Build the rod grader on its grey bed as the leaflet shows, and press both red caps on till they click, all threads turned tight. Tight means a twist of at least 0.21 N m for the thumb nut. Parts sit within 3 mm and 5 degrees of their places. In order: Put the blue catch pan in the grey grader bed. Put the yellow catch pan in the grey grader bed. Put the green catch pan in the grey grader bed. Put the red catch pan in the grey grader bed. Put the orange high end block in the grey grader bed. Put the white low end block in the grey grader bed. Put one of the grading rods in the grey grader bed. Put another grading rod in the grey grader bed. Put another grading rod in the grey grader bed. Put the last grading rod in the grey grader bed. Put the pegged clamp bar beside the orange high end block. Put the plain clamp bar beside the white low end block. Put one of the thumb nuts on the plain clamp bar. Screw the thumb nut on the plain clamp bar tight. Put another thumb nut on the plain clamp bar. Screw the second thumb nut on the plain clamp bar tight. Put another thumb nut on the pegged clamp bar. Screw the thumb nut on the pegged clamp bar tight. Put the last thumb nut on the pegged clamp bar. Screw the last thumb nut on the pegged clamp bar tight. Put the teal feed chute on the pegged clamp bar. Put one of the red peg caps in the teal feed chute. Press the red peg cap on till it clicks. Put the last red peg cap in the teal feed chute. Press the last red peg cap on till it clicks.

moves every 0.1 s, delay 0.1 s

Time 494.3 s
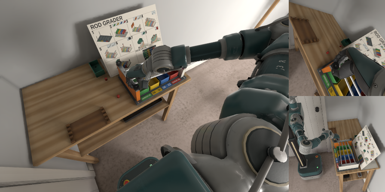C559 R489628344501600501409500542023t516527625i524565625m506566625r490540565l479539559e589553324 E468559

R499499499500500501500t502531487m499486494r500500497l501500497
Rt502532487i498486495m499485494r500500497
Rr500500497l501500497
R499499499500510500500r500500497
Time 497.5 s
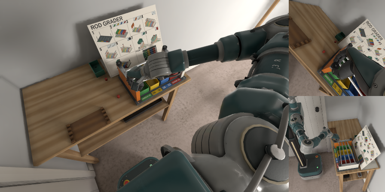C559 R489628344500600500435500576020t515529624i524564625m505564624r490540559l479540554e584554328 E468559

R498500500501550500500
R498500500500551500500e451504528
R499500501500551500500r499501499l500501498
R499499501501550499500t504528490i498487496m500489496
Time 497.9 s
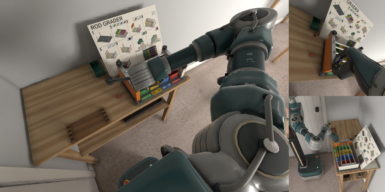C559 R489628344499600500495500600020t514529624i524564625m505564624r490541557l479541552e571556337 E468559

R499499500501532499500t502513496i499495498m500495498r500500499l500500499
R499499500500507499500t501500500i500501500m500501500r501499501l500499501
R500500500500480500500t502499500i500502500
R500500499500459500500t502499500i500502500m500501500
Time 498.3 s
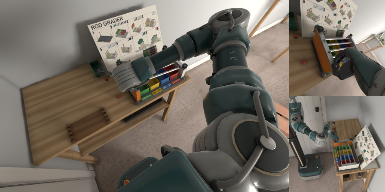C559 R489628344499600501526499597023t512526624i524564625m505565625r491541557l478541552e558558341 E468559

R500500497500448499500t501500500i500503500m500502500e553491477
R501500497500444499500t499498499i500504500m500504500
R501499498500447500500t500496499i500504500m500504500r500499502l501499502
R501499498500453500500t500496500i500503501m501504501r499501504l501498503
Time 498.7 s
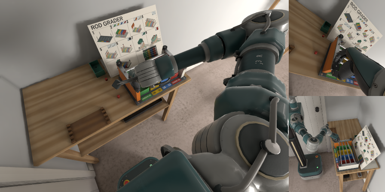C559 R489628344501600500453500588029t514524624i524568625m505568625r491540558l478541552e577555333 E468559

R500499498500458500500t501503501i500498501m501497501r499500508l501499507
R500499499500465501500t501511501i500492501m501491501
R500498499500474502500t501505499i500498499m500497499
R500499499500487501500t501515496i499493498m500493497r500500499l500500499
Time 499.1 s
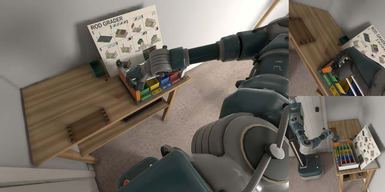C559 R489628344501600501413501549024t515526625i524565626m506565626r490540566l479539559e588554325 E468559

R499499499500496501500t502525491i498490496m500489494r500500497l500500497
Rt502531488i498486496m499486494
Rr500500497l501500497
R499499499500504500500t501531488i498486495m499486494r500500497
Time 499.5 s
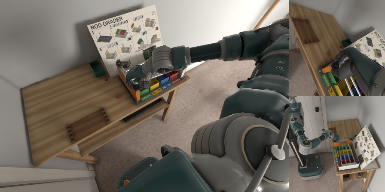C559 R489628344500600500409500542020t517528624i523564625m505564624r490540563l479539556e589554324 E468559

R499499499500517499500l501501498
R499499500500531499500r500500497l500500498
R499499500501540500500t501525492i499490497m500489496l500500498
R499499500501546500500t502524492r500501497l500500498
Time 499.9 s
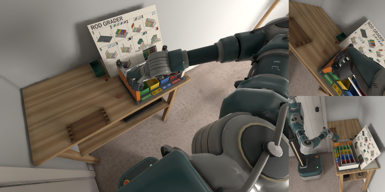C559 R489628344501600500427500569020t515528624i523563624m505564624r490540560l479540554e587555326 E468559

R499500500501551500500t502529489i498488496m500487495l500501498
R499500501501554500500t503531488i498487496m500486494r500501498e451505530
R499500501501548500500r500501498l500501499
R499499500501528499500l500501499
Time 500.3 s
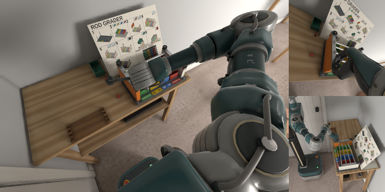C559 R489627344499600501493499600020t514528624i524562624m506564625r490541557l479541552e572556336 E468559

R500499500500509499500t505531488i498489496r500501499
hold
Rt507531488r499502499
hold
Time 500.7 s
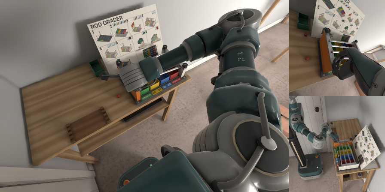C559 R489627344499600501509499600020t513528624i524561624m506564625r490542556l478541551e564557340 E468559

R500500500500507500500
R500500500500516500500
R500499500500515499500
hold
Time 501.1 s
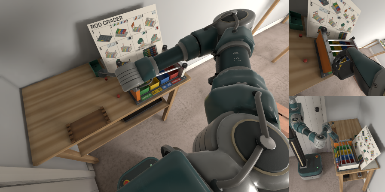C559 R489627344499600502525499597020t513528624i524562624m506564625r490543555l478541551e560558341 E468559

hold
hold
R500500500500495500500t504523492i498492497m499490496
R500500500499488500500t501507498i500498499m500497499
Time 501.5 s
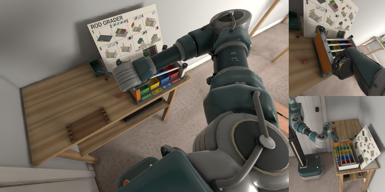C559 R489627344500600502525499597020t514528624i524562624m506564625r490543555l478541551e559558341 E468559

R500500499499472500500t500499500i500501500m500501500
R500500499500457500500t499499500i500501500m501502500
R500499498500450500500t499500500i500502500m500503500e552490474
R501499497500449499500t499500499i500503500m500503500
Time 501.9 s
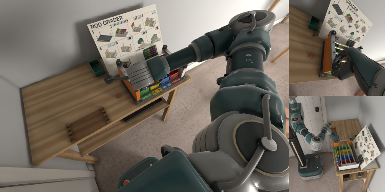C559 R489627344500600501479499598025t515524625i524563625m506565625r490543555l478541551e571557337 E468559

R501500498500452500500t499497499i500506500m500505500r500499502l500499501
R501500498499455501500t501499500i500504501m500501501r500498504l500499503
R500499498500461501500t501504501m500496501r500497510l501498509
R499498498500469501500t501511500i500502500m500496500
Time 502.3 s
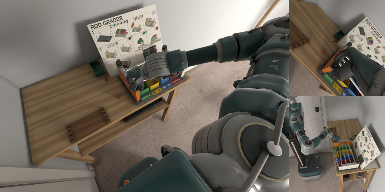C559 R489628344501600500422501563031t514523624i524569625m506569625r490542558l478540553e586555326 E468559

R499499498500481501500t501505500i500501500m500494500
R499499499500492501500t501502499i500499500m500498499e502495497
Rt501514496i499492499m500493497r500500499l500500499
R499499499t502526491i499486497m500488495r500500497l500500497
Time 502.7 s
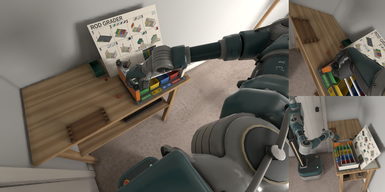C559 R489628344500600501409500542026t515526625i524569625m506565626r490540566l479539560e589554324 E468559

Rt503533487i498485495m499485493l501500497
R499499499500503501500r500500497
R498499498500516500500i498487496m499485494r500500497l501501498
R498499499500530500500l501500498
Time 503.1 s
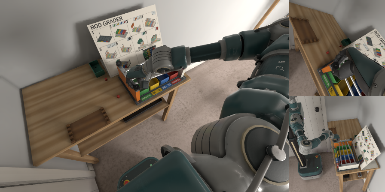C559 R489628344500600500414500551020t515529624i523565625m505563625r490540562l479539556e588554324 E468559

R498499499501528500500r500500497l500500498
R498499499501514500500r500501497l500500498
hold
Rt503532487r500501498l500501498
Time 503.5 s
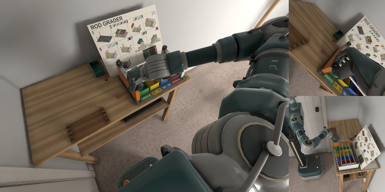C559 R489628344500600501429500571020t515528624i523564625m505563625r490540559l479540554e586555326 E468559

Re505508496
R498499499500505500500r500501498l500501498e502509498
R498499499500522500500e489509508
R498499500501534500500
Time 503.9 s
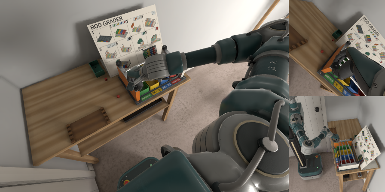C559 R489628344500600500434500575020t514529624i523564625m505563625r490541557l478541552e586556326 E468559

R498499500501524501500r500501499l500501499
R498499500501509501500
hold
hold
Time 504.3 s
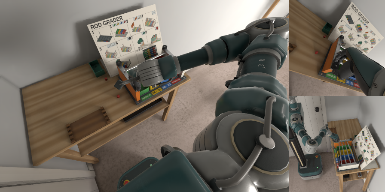C559 R489628344499600501458499591020t512529624i523564625m505563625r490542556l478542551e580558331 E468559

R498499500500520500500
R498499501500536500500t507532487m500485493r500501500
R498499501501527500500
hold
